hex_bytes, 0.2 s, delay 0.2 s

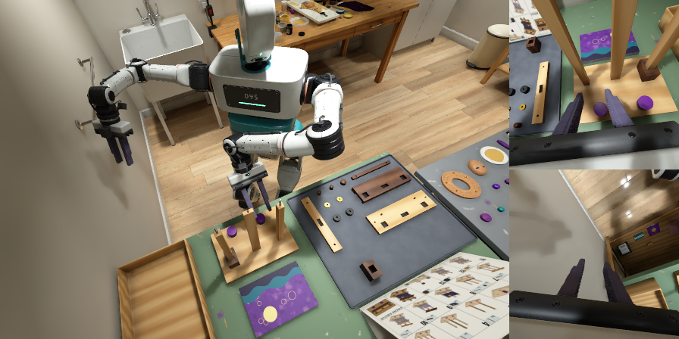R -576 705 584, -9 94 -33, 96 0 -28, 40. L -39 781 383, 29 78 -56, -91 5 -40, 46. Base. Camera 906, -7 81 59, 100 8 0

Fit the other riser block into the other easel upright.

800800800800800800AFE95E5D98D580A7E7804A36800800800
